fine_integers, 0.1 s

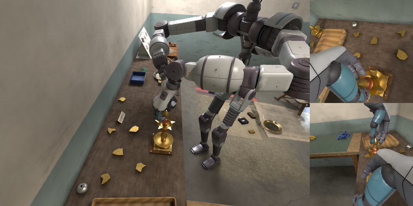R 546 48 223, -43 41 -81, 69 73 0, 29, tips 21 24 153, 22 92 155, 9 54 93. L 704 193 259, -36 -14 -92, -87 -30 38, 35, tips 22 -30 153, 34 -86 154, 9 -85 155. Base. Camera 1062 763 839, -36 -70 -61, -90 43 4
54562,4794,22301,-9409,-23531,-3024,2883,2138,2390,15312,2208,9192,15480,873,5434,9272,70388,19311,25930,22831,-16201,-3053,3509,2187,-3003,15345,3382,-8567,15427,900,-8539,15476,0,0,0

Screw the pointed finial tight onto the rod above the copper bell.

54558,4786,22241,-9409,-23525,-3021,2874,2152,2350,15312,2207,9174,15482,873,5441,9290,70313,19519,25824,25668,-10661,-2028,3536,2174,-3018,15344,3380,-8571,15425,897,-8490,15475,-10,-15,2
